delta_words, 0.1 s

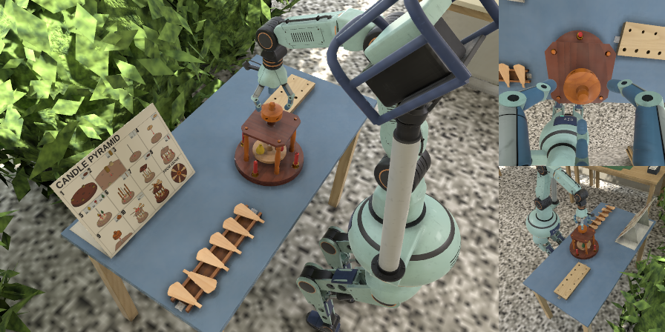R 81 898 1045, 4 100 4, 84 -6 54, 86, tips 0 -51 147, 44 25 147, -44 26 147. Base. Camera 1186, 1 76 65, 100 -1 0

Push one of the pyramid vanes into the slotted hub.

R left 14 up 6 near 33 ccw 8 tipleft 1 close 1t500500500i500500500m500499500
